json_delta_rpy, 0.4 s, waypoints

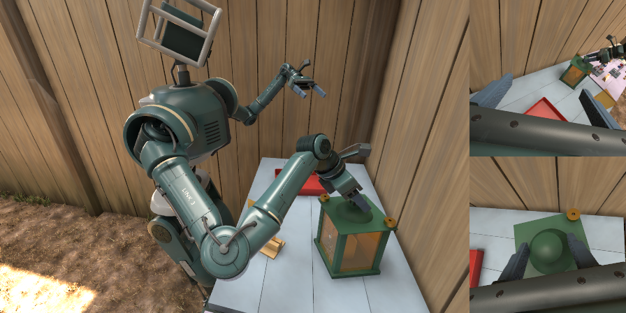R 546 -120 226, 61 21 -77, 32 -95 0, 62. L 437 387 390, 60 -68 -41, -70 -70 13, 110. Base. Camera 385 -665 614, -27 85 -45, 96 27 -6

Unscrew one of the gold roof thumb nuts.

{"right": {"position": {"x": 5.5, "y": 2.6, "z": -7.7}, "rotation": {"roll": 0.1, "pitch": -0.1, "yaw": 0.0}}, "left": {"position": {"x": -0.1, "y": 0.0, "z": 0.0}}, "base": {"forward": -0.1, "left": 0.0, "turn_left": 0.0}}
